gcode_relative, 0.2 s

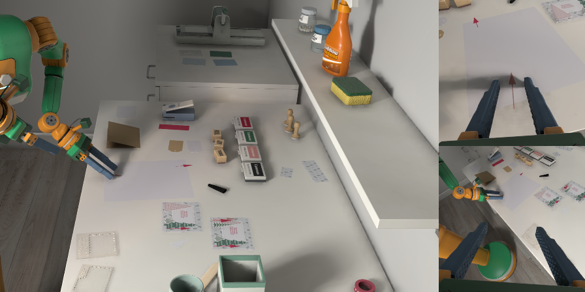R 351 -26 327, -22 72 -65, 97 7 -25, 80. L 164 326 15, 62 47 -63, 60 -80 0, 40. Camera 1362 -683 963, -54 69 -48, 76 64 6

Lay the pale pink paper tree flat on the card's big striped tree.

T2 G91 G1 X-6.0 Y-5.3 Z-0.5
